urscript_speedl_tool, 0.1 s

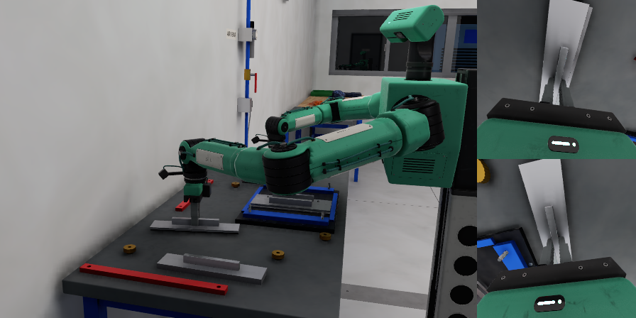R 153 476 1731, -1 100 0, 28 0 96, 12. L -121 477 1240, 0 100 0, 8 0 100, 12. Base. Camera 1356, 0 23 97, 100 -1 0

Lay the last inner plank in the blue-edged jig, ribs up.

speedl(in_tool([0.000, 0.000, 0.000, 0.00, 0.00, 0.00]), a=5) # right
rq_move(255) # right
speedl(in_tool([0.002, -0.003, -0.080, 0.00, 0.00, 0.00]), a=5) # left
rq_move(255) # left
set_base([0.000, 0.000, 0.00])
